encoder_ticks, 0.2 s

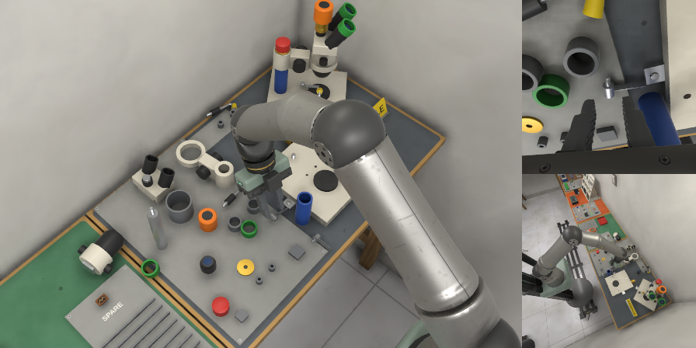R joints 4 48 -8 92 7 62 -3, 519 -82 42, -36 7 -93, -20 -98 0, 27. Torso joints 505. Base. Camera 112 415 1118, 37 -42 -83, -74 -67 1
2099,2594,1959,3094,2125,2758,2008,27,505,0,0,2048

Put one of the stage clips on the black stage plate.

2100,2608,1962,3120,2128,2718,2005,27,506,0,0,2048
